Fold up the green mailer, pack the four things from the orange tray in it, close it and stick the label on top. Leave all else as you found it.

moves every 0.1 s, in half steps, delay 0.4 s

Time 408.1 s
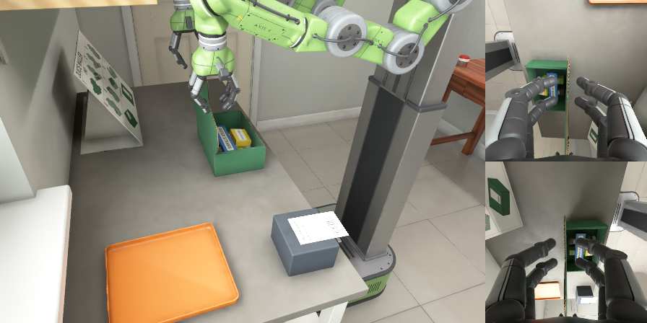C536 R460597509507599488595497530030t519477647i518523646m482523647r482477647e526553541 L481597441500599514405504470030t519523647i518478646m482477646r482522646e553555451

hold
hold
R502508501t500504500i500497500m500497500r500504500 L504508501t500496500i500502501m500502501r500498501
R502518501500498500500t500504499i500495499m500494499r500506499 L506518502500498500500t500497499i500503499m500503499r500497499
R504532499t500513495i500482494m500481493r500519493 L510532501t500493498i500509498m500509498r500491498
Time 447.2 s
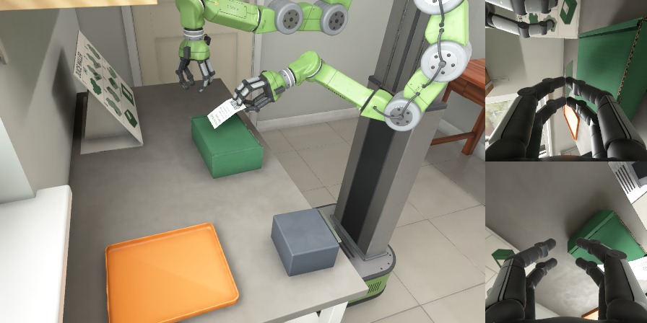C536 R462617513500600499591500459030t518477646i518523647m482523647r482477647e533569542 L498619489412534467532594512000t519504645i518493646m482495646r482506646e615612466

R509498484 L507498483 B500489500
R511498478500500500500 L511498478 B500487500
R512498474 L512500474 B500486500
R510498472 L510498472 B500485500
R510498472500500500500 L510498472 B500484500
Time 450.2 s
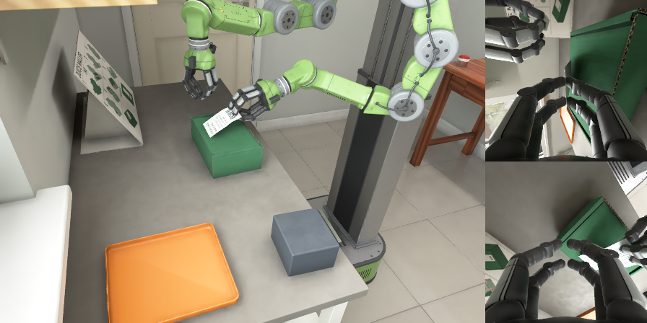C536 R468621500500600500591500459006t518487644i518509643m482509643r482491643e530570545 L495627487413537467535593513000t519504646i518492646m482495646r482507646e620611479

R515536471 L503508503508500479500
R507534490 L501504502504500485500
R502532499 L501502502
R501532502
R499528502
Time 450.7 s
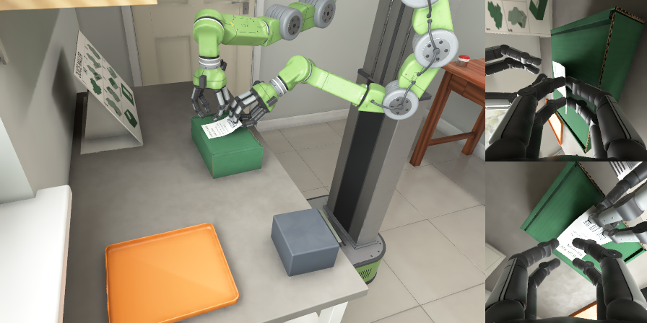C536 R476628482500600501591500459019t518482646i518517647m482518646r482482646e532572535 L495634487422555471552583520000t519504646i518492646m482495646r482507646e616611482

R501526502
R501524502496500499500
R503526505495500496500
R503526503502500499500
R506526502510500503500t500499501m500499500r500499501
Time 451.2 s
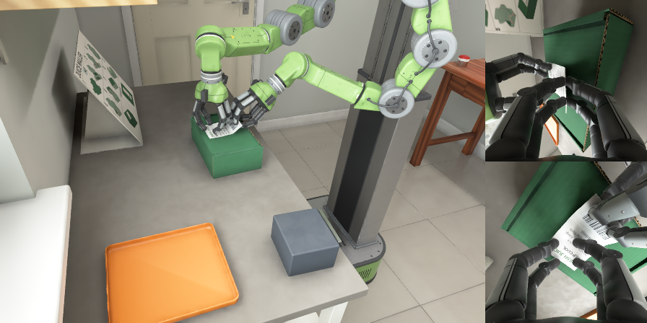C536 R477636480500600500591500459020t518482646i518518646m482518646r482482646e532576534 L495635488426561472557579521000t519504646i518493646m482495646r482507646e614610482

R505526504t500502499i500494498m500494498r500504499
R503526505499500498500t500506498i500490497m500489497r500510497
Rt500508497i500488496m500487496r500513496
Rt500507498i500489497m500489497r500512497
Ri500494498r500506498
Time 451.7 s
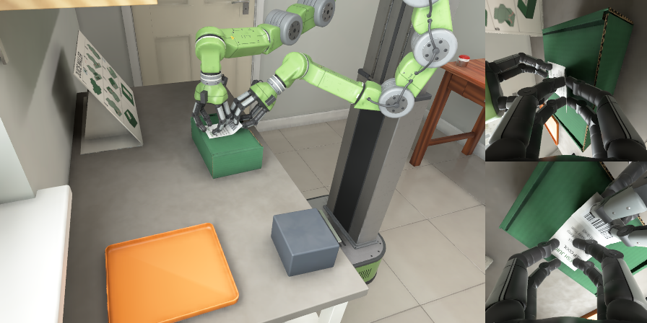C536 R477637480499600501591501458019t518483646i518518646m482518646r482483645e532576534 L495635488426561472558579521000t519505646i518493646m482495646r482507646e614610483

Rt500499502i500501501m500501501r500499501
Rt500497503i500505502m500503502r500496502 L502498501500500500500
R512518503
hold
hold
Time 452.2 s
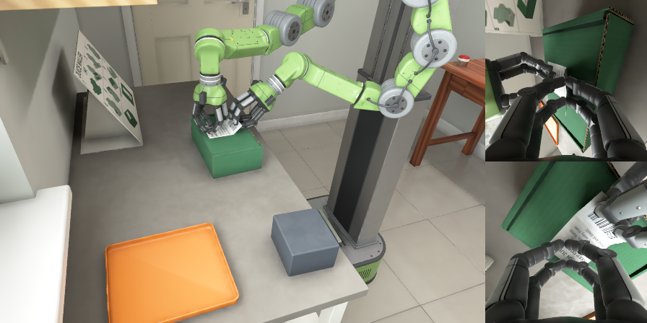C536 R476638480499600500591501458000t519490642i518505642m482507642r482494642e532576534 L495635488426561472558579521000t519505646i518493646m482495646r482507646e614610483

L500500500
hold
hold
Lm500513493
Li500510495r500492496
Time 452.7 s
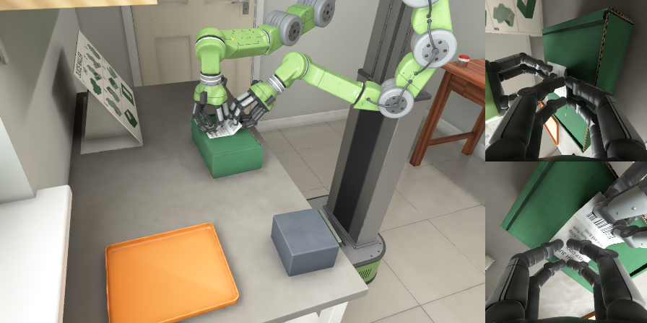C536 R476638480498600500591501458004t518489643i518509643m482507643r482492643e532576534 L495635488426562472558579521000t519505646i518493646m482495646r482507646e614610483

Rt500497502i500503501m500504502r500496502 Lt500497498i500504498m500505497r500497498
Rt500496502i500504502m500506502r500495502 Lt500501500i500499500m500499500r500501500
Ri500505502m500507502r500494502 Lt500502500i500498500m500497500r500502500
Rt500495503i500506502m500507503r500493503 Lt500503500i500497500m500497500r500503500
Rm500507503 Lt500503500i500497500m500496500r500504500
Lt500504500i500496500m500496500r500504500
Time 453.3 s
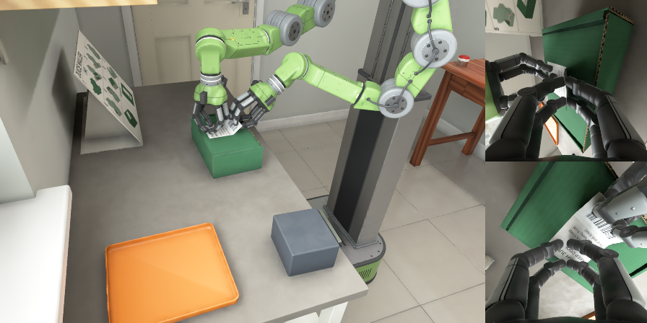C536 R476638480498600500591501458004t518489643i518509643m482508643r482492643e532576534 L495635488426561472558579521000t519505646i518493646m482495646r482507646e614610483

Ri500505502r500494502 Lt500507500i500494500m500493500r500507500
Rt500495502i500505502m500506502 Lt500508501i500496501m500494501r500507501
Rr500494502 Lt499507500r500507501
Li500500501m500499501
Lr500506501
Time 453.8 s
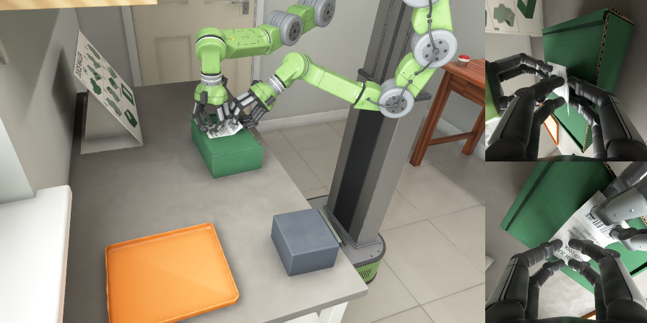C536 R476637480499600500591501458008t518488644i518512644m482510644r482490644e532576534 L495635488426561472558579521004t519509646i518489646m482491646r482511646e613610483

Rm500506503r500494503 Lt500501500i500502499m500502499r500502500
Lt500495499i500506498m500507498r500496499
Lt500490497i500511495m500512495r500490496
Lt500490497i500512495m500512495r500489496
L502496501t500502502i500495502m500495502r500504502
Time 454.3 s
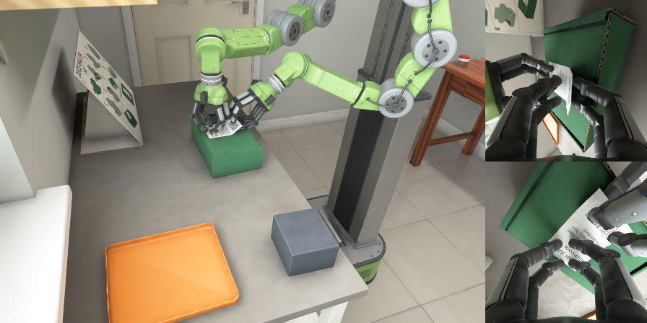C536 R476637480499600500591501458008t518488644i518512644m482511644r482489644e532576534 L495635487426561472558579521016t518517646i518486647m482486647r482514646e613610483

L504490501t500505503m500490504r500507503
L504488501t500506503i500489504m500489504r500508503
L502490501t500502500i500495501m500495501r500505501
L504494501i500499500m500499500
L506496502r500500499
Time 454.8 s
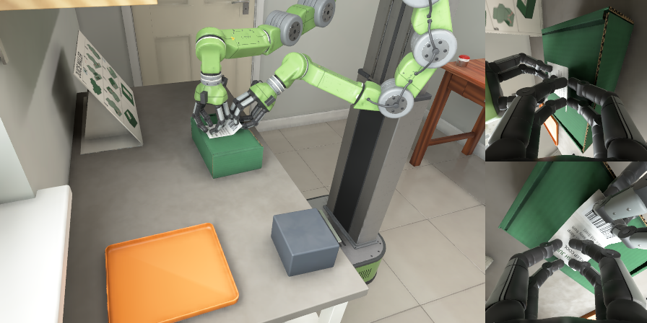C536 R476637480499600499591501458009t518487644i518512644m482511644r482489644e532576534 L495635488426562472558579521000t518509644i518494643m482494644r482509645e613610483

L508498502r500498499
L510498503r500497498
L509498505500500500500r500496497
L509496505r500495497
L511496505r500494497
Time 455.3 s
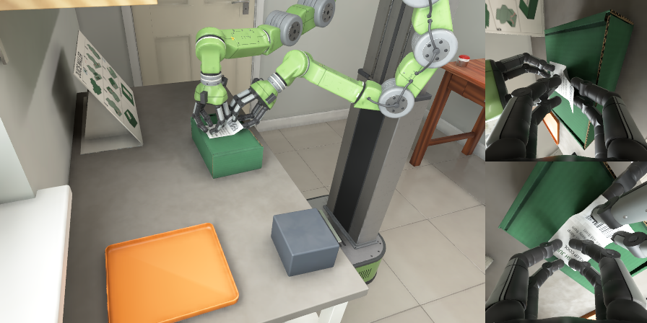C536 R476637480499600499591501458009t518487644i518512644m482511644r482489644e532576534 L496633488426561472558579521014t518515646i518485647m482485647r482519648e614610483

L513496506r500494497
L515496506r500494496
L517494507r500494496
L519494507
L517498505r500501501
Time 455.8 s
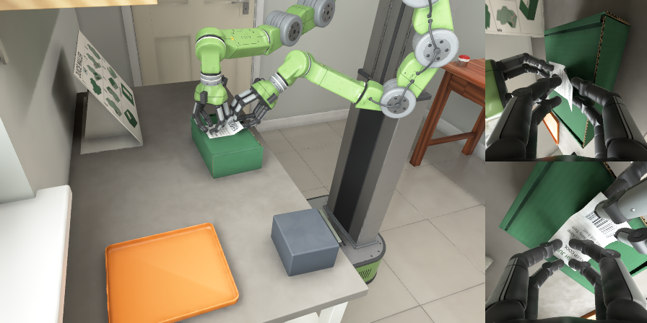C536 R476637480499600499591501458009t518487644i518512644m482511644r482489644e532576534 L497633488426561472558579521014t518515646i518485646m482485647r482518648e615610482

L521498506r500503502
L526496510
L521496508
hold
L501500502
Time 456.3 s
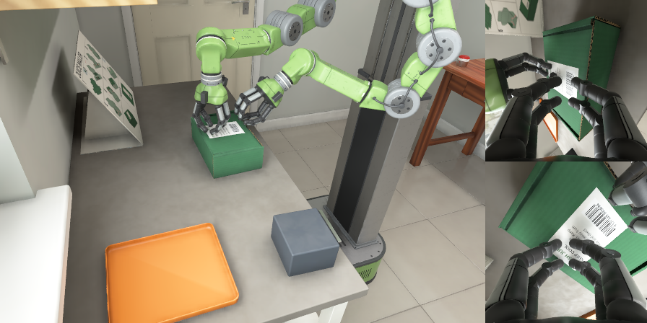C536 R476637480499600499591501458010t518487644i518513644m482511644r482488644e532576534 L501633490426561472557579521014t518515646i518485646m482485647r482512645e618610481

hold
hold
R507514506 L502500501
R508500507501498496500 L510498503
R518488509 L519496506
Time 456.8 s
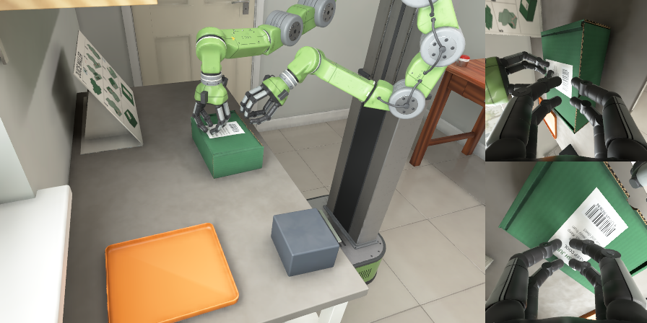C536 R476637480499600499591501458010t518487644i518513644m482511644r482488644e532576534 L505632491426561472558579521014t518515646i518485646m482485647r482514646e620609479

R531480515t500498501 L531492509
R539484517t500499501i500502501m500503501r500497501 L538492507
R539500516t500499501m500502500 L538492499
R526510510 L529494494
Ri500501500 L514498496
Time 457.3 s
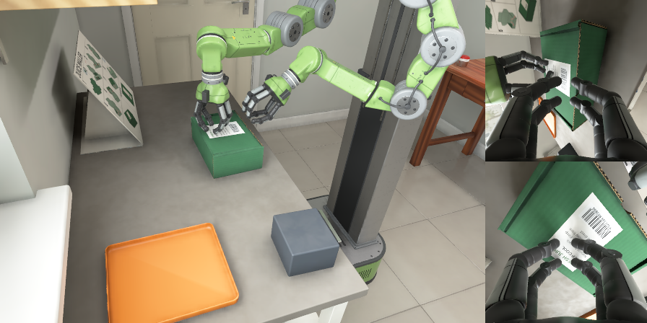C536 R478636481500600500591500459017t518483646i518516646m482516646r482484646e533577535 L507632492426562472558579521014t518515646i518485646m482485647r482514646e622609478

hold
hold
hold
hold
R505508504 L518496497
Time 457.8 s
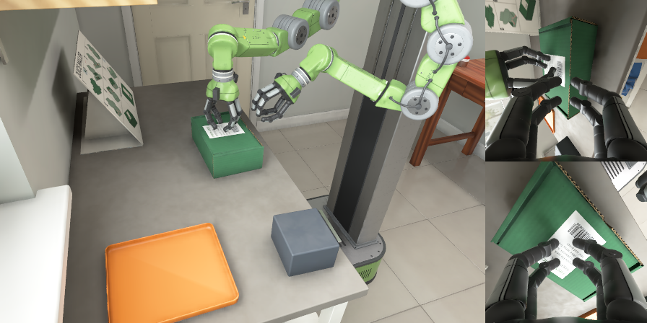C536 R485636483500600500591500459020t518482647i518518647m482518647r482482647e538580539 L514630491426561472558579521014t518515646i518485646m482485647r482514646e627607474

R505518504 L532494491
R503520503496500499500 L530494490502500501500
R503524503 L521498492
R503526503504498499500
R506526502510498501500
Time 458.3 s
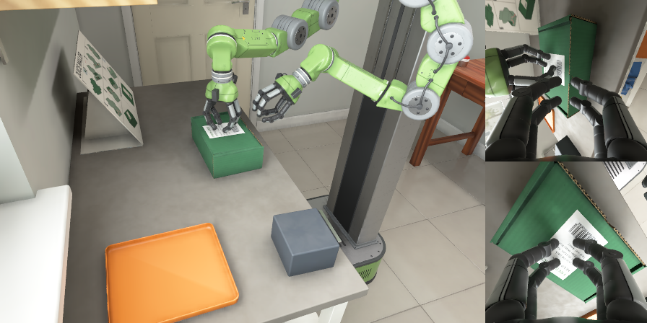C536 R485637483500600499591500459020t518482647i518518647m482518647r482482646e538581539 L516630490426561472558579521014t518515646i518485646m482485647r482514646e628607474

R504524501506500500500t500499501 L496500499
R503522503499500496500
R503510505t500499500r500499501 L498500499
R507496504m500501501
R520486510m500501501r500498501
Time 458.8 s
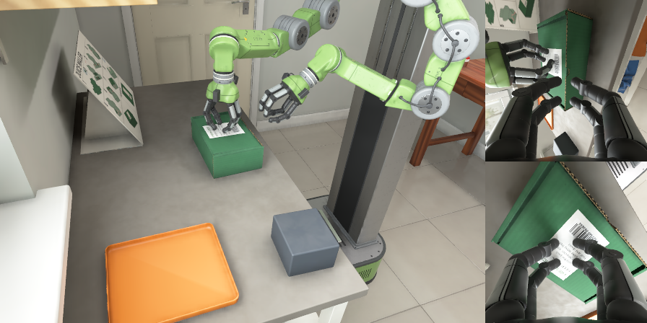C536 R485637483497600501591503459020t518482647i518518646m482517646r482482646e539581538 L520629489426561472557579522014t518515646i518485646m482485647r482514646e633605471

R532480513
R537490515r500500501
R532506513t500501500m500499500r500501500
R518520509
R505526504
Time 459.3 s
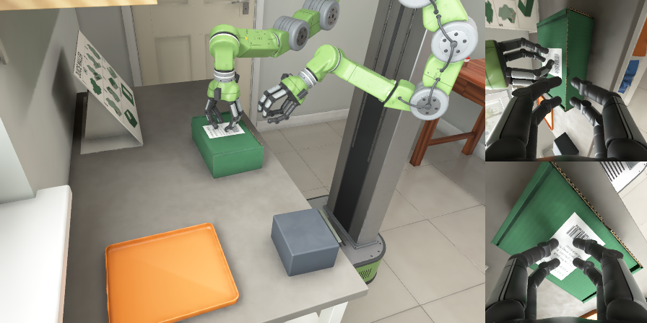C536 R487636484499600500591501459021t518481647i518518647m482519647r482481647e540581539 L519630489426562473558579522014t518515646i518485646m482485647r482514646e633605471

R498524501497500497500
R499524502495500496500
R501524502502500499500r500498501
R504524501512500501500t500498501
R504524501508500500500r500497501
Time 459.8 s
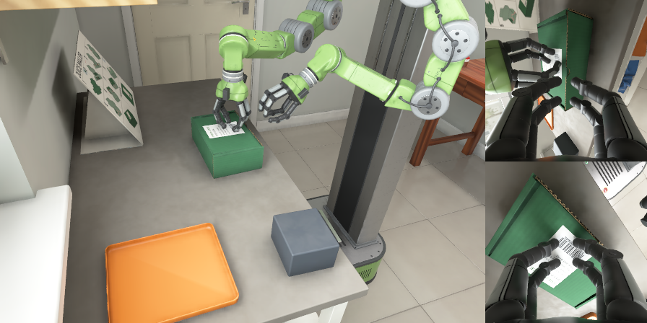C536 R492637486499600499591501459020t518482646i518518647m482518646r482483646e544584542 L520629489426561472557579522014t518515646i518485646m482485647r482514646e633605471

R501524502501500498500m500501501
R501524504497500495500r500498502
hold
Ri500501501m500502501r500497502
Rt499498502
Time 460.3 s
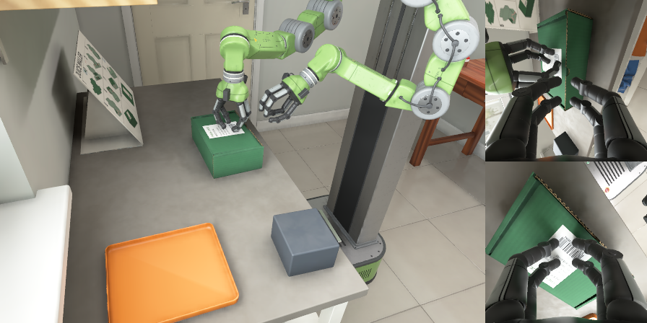C536 R492637486498600500591502459019t519482646i518517646m482517646r482483646e544584542 L520629489426561472557579522014t518515646i518485646m482485647r482514646e633605471

Rr500496502
Rm500502501
L496502499
Rr500495503 L495502496
Rt499497502i500501501 L495502496
Rr500494503
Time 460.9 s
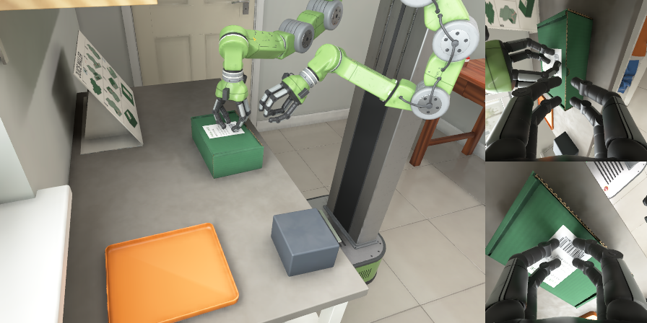C536 R491637486498600499591501459019t519483646i518518646m482517646r482483646e544585542 L520629489426561472557579522014t518515646i518485646m482485647r482514646e633605471

hold
Rm500502501
R501522502t500493501i500504500m500505501r500490502 L497498497t500504500i500496500m500496500r500505500
R501512502t500486501i500511500m500512501r500483502 L499486496t500510500i500490500m500490500r500510500
R500498506t500478500i500519500m500520501r500475501 L500470492t500515500i500485500m500485500r500515500
R493478519500500500500t500472499i500520500m500527500r500467500 L502454486500498500500t500517500i500482500m500482500r500518500
R481460536498500506500t500483498i500513499m500516499r500470498 L504448478500494500500t500515500i500484500m500484500r500516500
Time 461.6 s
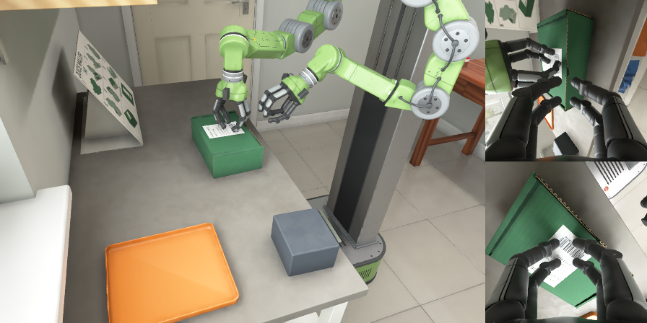C536 R491637486498600499591501459019t518483647i518518647m482518647r482484646e544585542 L520629489426561472557579522014t518515646i518485646m482485647r482514646e633605472

R467452565495500511500t500497500i500505500m500505499r500491499 L510454465498486499500
R457456592494500515500t500505501m500497500r500506500 L513462456498478499500
R449458604495500517500t500506501m500496500r500512501 L511468449500474500500
R446460607495500517500r500509500 L508472444500472500500
R442462606495500517500 L507474440498472501500
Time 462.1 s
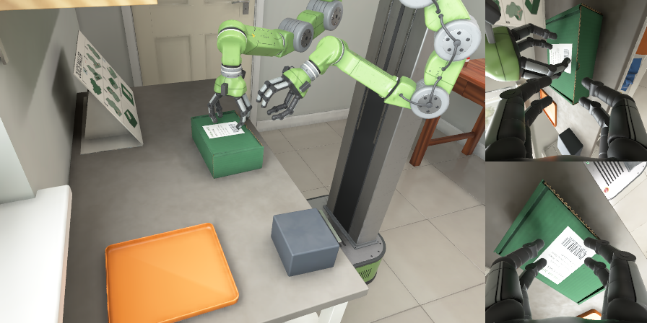C536 R489633489497600499591502459066t518456646i518537647m482541647r482454647e544584545 L520621485427562472557579523051t518534646i518467647m482467647r482533647e633604473

R447466597496500515500 L508476444498474501500
R459472578496500513500 L506480456500478500500
R474480555499500510500e506496523 L506486471500484500500e487504509
R488490528500500506500 L504492487
R498496508
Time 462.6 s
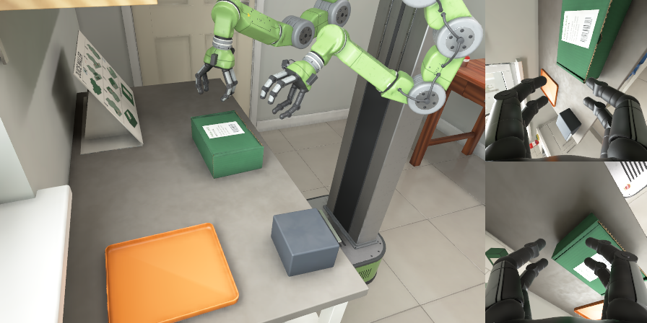C536 R476622515483598492590513459061t518461647i518538647m482538647r482461647e547586559 L522613471435562456551579535060t518538646i518462646m482462647r482538646e631604477

hold
L502500501
hold
hold
L505498504
